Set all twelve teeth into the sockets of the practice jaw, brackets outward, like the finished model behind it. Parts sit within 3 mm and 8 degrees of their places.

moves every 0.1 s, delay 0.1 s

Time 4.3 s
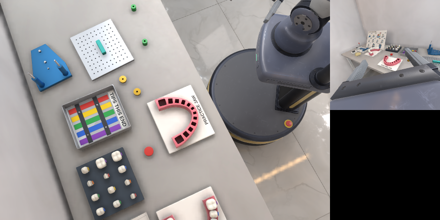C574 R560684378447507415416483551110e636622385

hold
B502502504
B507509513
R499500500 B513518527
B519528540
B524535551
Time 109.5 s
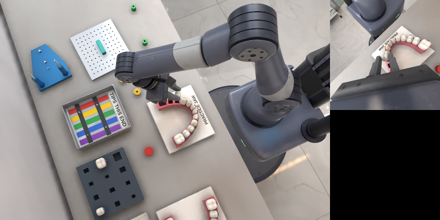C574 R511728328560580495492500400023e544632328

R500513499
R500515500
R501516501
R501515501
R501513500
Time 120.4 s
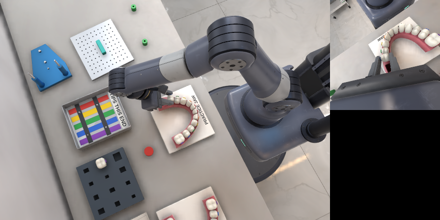C574 R505739328561579506510500401026e534639326

R500507501
R500505501
R500504500
hold
hold
R501501500500500500510
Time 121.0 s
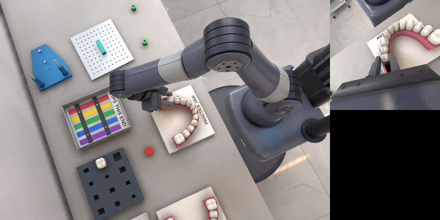C574 R505741328561579506510500401026e533640326

R501501500500500500507
hold
hold
R501496500
R501486500
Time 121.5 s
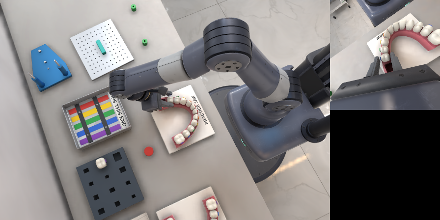C574 R505741328561579506510500401033e533640326

R496476495500503501500
R487472487500508500500
R476476476500515500513
R466484465500523500500
R459489458500527500500
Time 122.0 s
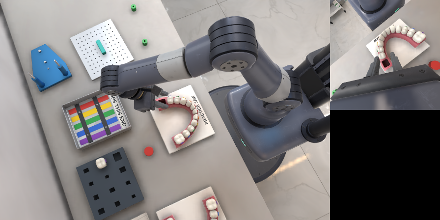C574 R497729320561579496493500400037e532640325

R456494456500528500500
R455497455500529500500
R455499456499530500500
R455501456499529501500
R454503456500529501500
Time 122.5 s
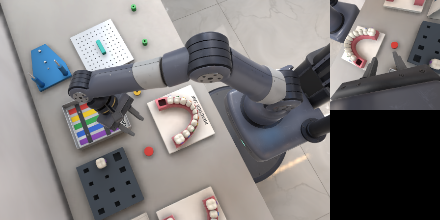C574 R473727296550579466443501418046e521651321

R456505459500528501500
R461507464499525501500
R467508470499521501500
R475509478500516500500
R483510485500512500500
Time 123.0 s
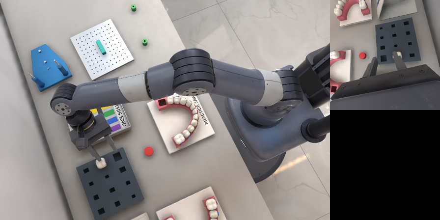C574 R452730276530580448413500450046e514661317

R490510492500507501500
R496508497500503501500
R499506499
hold
R501501500
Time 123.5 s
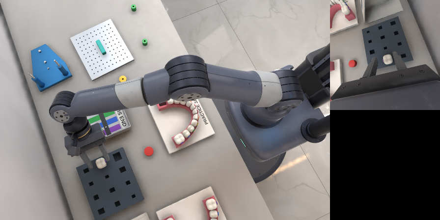C574 R448735272526580445409500458046e513663316

hold
hold
hold
R501505501
R500511501
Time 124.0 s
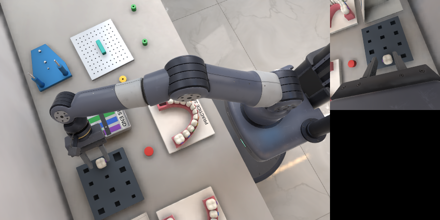C574 R448736272525580445409500458046e513663316

R500515500
R500515500
R501514500
R501510501
R501505501
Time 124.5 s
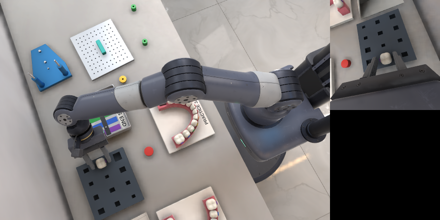C574 R448744272526580445409500458046e511666316

R501502500
R501501500
hold
R501499501500500500460
R501499501500500500460
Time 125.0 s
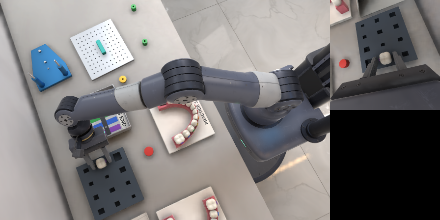C574 R448745272525580445409500458042e511666316

R500499500500500500460
R500499500500500500466
hold
hold
R501489501
R502478501
